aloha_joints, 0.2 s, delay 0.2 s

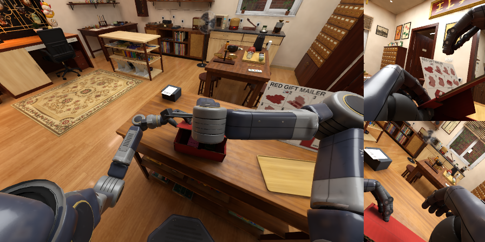R joints 16 101 -81 115 47 -103 94, 464 -11 1061, 34 -3 -94, 94 -4 34, 70, tips 15 4 124, 21 89 126, 4 89 125, -12 90 122, -28 92 108. L joints 32 33 -37 72 112 -73 -37, 513 40 963, -23 -90 -36, -67 41 -62, 5, tips 14 -36 124, 19 -54 124, 4 -58 125, -12 -58 121, -28 -55 109. Torso joints 530. Base. Camera 111 14 1394, 70 10 -71, 14 -99 0
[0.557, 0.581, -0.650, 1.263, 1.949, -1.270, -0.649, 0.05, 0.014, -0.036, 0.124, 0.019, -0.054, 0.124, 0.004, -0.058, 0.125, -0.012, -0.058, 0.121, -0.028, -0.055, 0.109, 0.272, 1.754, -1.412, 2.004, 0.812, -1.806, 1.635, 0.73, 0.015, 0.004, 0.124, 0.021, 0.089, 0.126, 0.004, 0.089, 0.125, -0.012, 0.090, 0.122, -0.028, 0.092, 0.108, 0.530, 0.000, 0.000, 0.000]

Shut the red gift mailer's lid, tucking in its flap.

[0.553, 0.585, -0.657, 1.252, 1.934, -1.263, -0.635, 0.00, 0.020, -0.073, 0.104, 0.020, -0.036, 0.115, 0.005, -0.044, 0.118, -0.012, -0.051, 0.118, -0.027, -0.053, 0.108, 0.183, 1.722, -1.485, 1.906, 0.758, -1.797, 1.671, 0.73, 0.014, 0.004, 0.125, 0.021, 0.090, 0.126, 0.004, 0.090, 0.125, -0.012, 0.090, 0.122, -0.027, 0.091, 0.109, 0.529, 0.000, 0.000, 0.000]
